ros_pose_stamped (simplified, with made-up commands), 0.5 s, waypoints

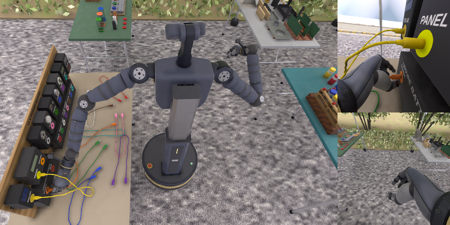R 407 -398 1117, 19 50 -85, 94 -34 0, 13, tips 15 27 124, 16 67 126, 6 43 74, -10 40 66, -22 39 60. L -394 738 854, -31 66 -69, 95 25 -20, 14, tips 14 -27 125, 15 -68 126, 6 -43 71, -10 -40 64, -21 -39 58. Base. Camera -717 177 2057, 56 -9 -82, -8 -100 6
right_pose: {position: {x: 0.4072, y: -0.3976, z: 1.1170}, orientation: {x: -0.788, y: -0.551, z: -0.227, w: 0.156}}
right_gripper: {position: 0.0131}
right_thumb: {thumb_x: 0.0151, thumb_y: 0.0272, thumb_z: 0.1239}
right_index: {index_x: 0.0156, index_y: 0.0674, index_z: 0.1258}
right_middle: {middle_x: 0.0061, middle_y: 0.0432, middle_z: 0.0744}
right_ring: {ring_x: -0.0101, ring_y: 0.0400, ring_z: 0.0664}
right_little: {little_x: -0.0217, little_y: 0.0393, little_z: 0.0601}
left_pose: {position: {x: -0.3940, y: 0.7375, z: 0.8545}, orientation: {x: -0.592, y: -0.702, z: -0.164, w: 0.360}}
left_gripper: {position: 0.0138}
left_thumb: {thumb_x: 0.0143, thumb_y: -0.0267, thumb_z: 0.1248}
left_index: {index_x: 0.0147, index_y: -0.0680, index_z: 0.1257}
left_middle: {middle_x: 0.0063, middle_y: -0.0430, middle_z: 0.0706}
left_ring: {ring_x: -0.0096, ring_y: -0.0404, ring_z: 0.0644}
left_little: {little_x: -0.0215, little_y: -0.0388, little_z: 0.0579}
base: {forward: 0.0000, left: 0.0000, turn_left: 0.000}

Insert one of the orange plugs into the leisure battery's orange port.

right_pose: {position: {x: 0.4071, y: -0.3976, z: 1.1171}, orientation: {x: -0.788, y: -0.551, z: -0.227, w: 0.156}}
right_gripper: {position: 0.0130}
right_thumb: {thumb_x: 0.0152, thumb_y: 0.0271, thumb_z: 0.1239}
right_index: {index_x: 0.0156, index_y: 0.0671, index_z: 0.1250}
right_middle: {middle_x: 0.0060, middle_y: 0.0432, middle_z: 0.0745}
right_ring: {ring_x: -0.0102, ring_y: 0.0401, ring_z: 0.0662}
right_little: {little_x: -0.0214, little_y: 0.0393, little_z: 0.0601}
left_pose: {position: {x: -0.3950, y: 0.7335, z: 0.8486}, orientation: {x: -0.649, y: -0.639, z: -0.207, w: 0.357}}
left_gripper: {position: 0.0131}
left_thumb: {thumb_x: 0.0151, thumb_y: -0.0268, thumb_z: 0.1247}
left_index: {index_x: 0.0146, index_y: -0.0676, index_z: 0.1257}
left_middle: {middle_x: 0.0063, middle_y: -0.0429, middle_z: 0.0731}
left_ring: {ring_x: -0.0096, ring_y: -0.0402, ring_z: 0.0657}
left_little: {little_x: -0.0214, little_y: -0.0388, little_z: 0.0590}
